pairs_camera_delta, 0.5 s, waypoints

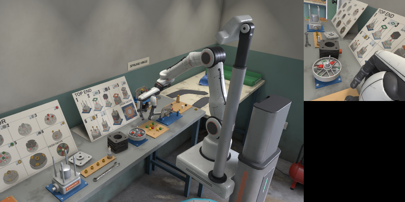R -34 100 1616, -2 100 6, -98 -1 -19, 9, tips 21 45 177, 22 88 179, 9 62 105, -14 57 93, -30 55 84. Base. Camera 875, 5 -90 -43

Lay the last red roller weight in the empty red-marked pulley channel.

position x=+34 y=+8 z=+31 rotation rx=-1.7 ry=-5.1 rz=-6.9 grip=-1 index index_x=+0 index_y=-1 index_z=+0 middle middle_x=+0 middle_y=+0 middle_z=+0 ring ring_x=+0 ring_y=+0 ring_z=+0 little little_x=+0 little_y=+0 little_z=+0 | base forward=+0 left=+0 turn_left=+0.0
